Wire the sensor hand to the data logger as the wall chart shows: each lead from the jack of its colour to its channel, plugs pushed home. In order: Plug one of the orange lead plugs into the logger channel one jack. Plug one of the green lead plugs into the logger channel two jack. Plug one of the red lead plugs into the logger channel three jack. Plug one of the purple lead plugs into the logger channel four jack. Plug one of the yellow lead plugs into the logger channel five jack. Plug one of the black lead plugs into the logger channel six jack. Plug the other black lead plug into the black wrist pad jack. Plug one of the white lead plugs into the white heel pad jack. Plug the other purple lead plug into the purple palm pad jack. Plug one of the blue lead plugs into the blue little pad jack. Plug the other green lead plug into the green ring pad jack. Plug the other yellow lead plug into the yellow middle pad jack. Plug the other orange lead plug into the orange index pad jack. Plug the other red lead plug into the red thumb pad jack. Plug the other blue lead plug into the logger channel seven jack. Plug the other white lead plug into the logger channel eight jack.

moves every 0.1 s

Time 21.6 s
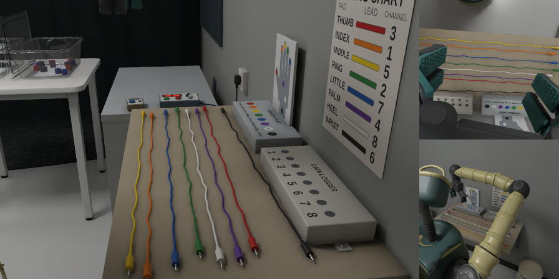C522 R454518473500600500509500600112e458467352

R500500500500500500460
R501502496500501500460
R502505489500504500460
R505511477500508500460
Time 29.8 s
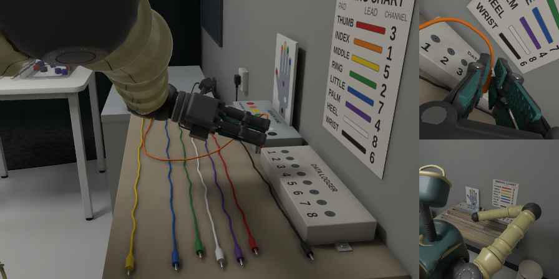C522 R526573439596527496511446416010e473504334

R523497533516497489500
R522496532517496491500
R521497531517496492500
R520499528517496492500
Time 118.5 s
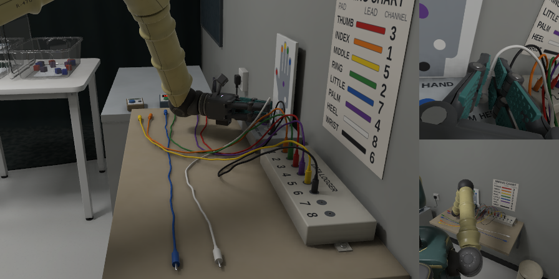C522 R535583498593500463463500407010e454487451

R500504500
R499504500
hold
hold
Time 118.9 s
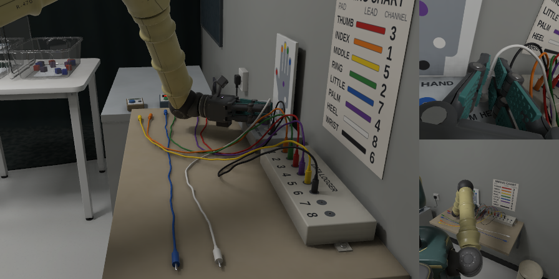C522 R535584498593499463463500407010e454488452

R501503500
R502504499
R502504499e505503496
R503502499
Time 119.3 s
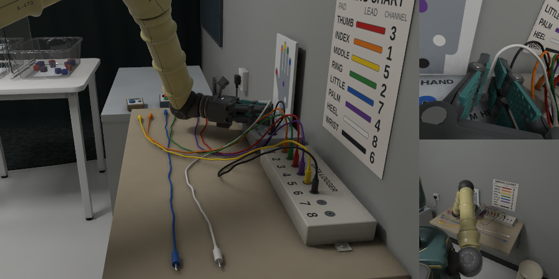C522 R535585498593500463463500407010e455488451

R504502499
hold
hold
R501501499
R500501500
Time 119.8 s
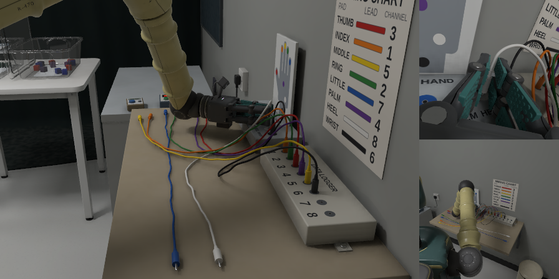C522 R535585498593500463463500407010e456488451

R500504500
R500508500
R500510500
R500511500
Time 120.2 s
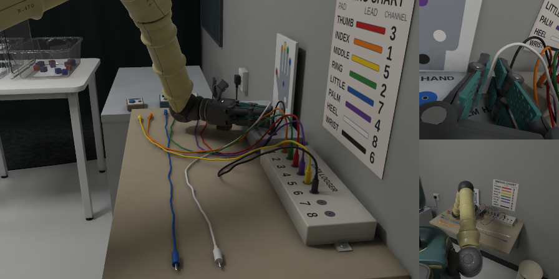C522 R535587498593499463463500407010e455490452

R501510500
R501507500
R501503500
R501499500
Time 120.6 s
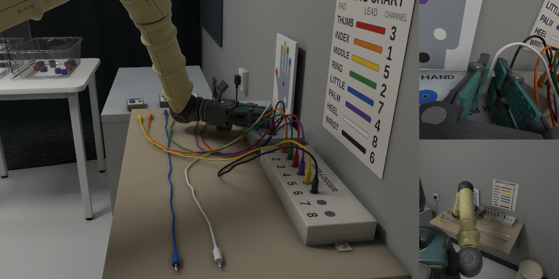C522 R535587498593499463463500407010e455490452

R500498500
hold
R500498500
hold
R500498500500500500514
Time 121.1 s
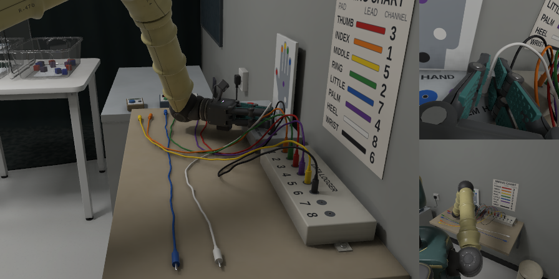C522 R535587498593500463463500407010e455490452

R500498500500500500513
hold
hold
hold
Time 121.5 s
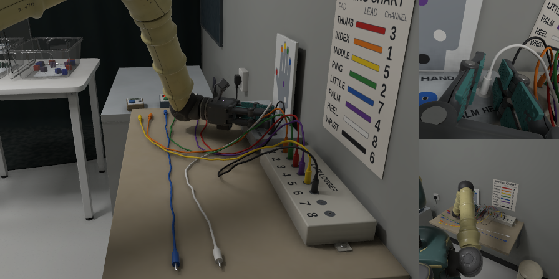C522 R535587498593500463463500407023e455489452

hold
hold
R493498502e500498499
R486494506502500500500e498495500
R479487512505502502500e494487498
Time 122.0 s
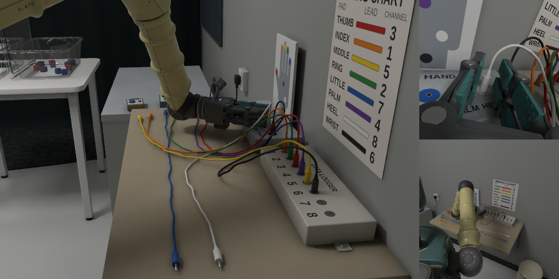C522 R533585499593501463463501407023e455488452

R474481516509503505500e493481496
R475482519513504507500e496481492
R480486519515505508500e501486490
R485494520516505509500e505493490
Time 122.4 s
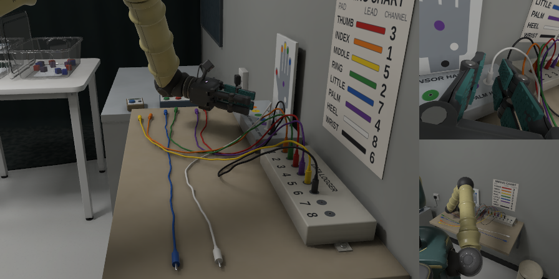C522 R522579506590516460458513410023e453481449

R486499521516505510500e507498491
R486502521516505510500e508501492
R486502521515505510500e508502492
R486502521515505511500e508502492
